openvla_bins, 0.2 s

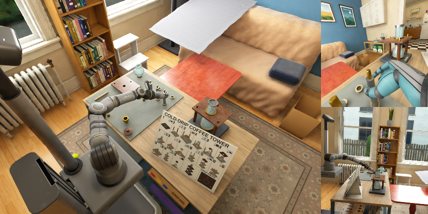R 27 -91 1330, 33 -13 93, 91 31 -28, 19, tips 13 18 104, 13 61 105, 5 37 62. Base. Camera 1063, -1 -66 -75

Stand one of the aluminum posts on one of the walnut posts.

128 128 128 128 128 128 41 128 131 128 128 125 128 128 128 128 128 128 128
